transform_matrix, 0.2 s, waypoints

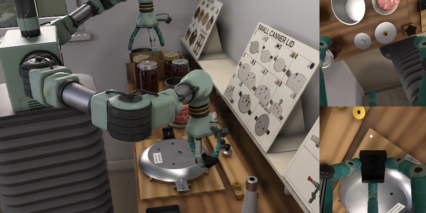R 480 -377 84, 10 -7 -99, -99 13 -10, 44, tips 0 -30 146, 26 16 146, -25 15 146. L 459 160 299, 0 0 -100, 0 -100 0, 142, tips 0 82 147, 71 -41 147, -71 -41 147. Base. Camera 129 -1177 673, 24 87 -43, 96 -29 -5
right matrix: -0.134 -0.986 0.095 0.480 -0.989 0.128 -0.068 -0.377 0.054 -0.103 -0.993 0.084; gripper: 0.044; thumb: 0.000 -0.030 0.146; index: 0.026 0.016 0.146; middle: -0.025 0.015 0.146
left matrix: 1.000 0.000 -0.002 0.459 0.000 -1.000 0.002 0.160 -0.002 -0.002 -1.000 0.299; gripper: 0.142; thumb: 0.000 0.082 0.147; index: 0.071 -0.041 0.147; middle: -0.071 -0.041 0.147
base: 0.000 0.000 0.000

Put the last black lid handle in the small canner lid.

right matrix: 0.471 -0.880 0.061 0.459 -0.877 -0.474 -0.079 -0.387 0.099 -0.016 -0.995 0.088; gripper: 0.029; thumb: 0.000 -0.017 0.141; index: 0.010 0.004 0.139; middle: -0.011 0.006 0.140
left matrix: 1.000 0.000 -0.002 0.459 0.000 -1.000 0.001 0.160 -0.002 -0.001 -1.000 0.299
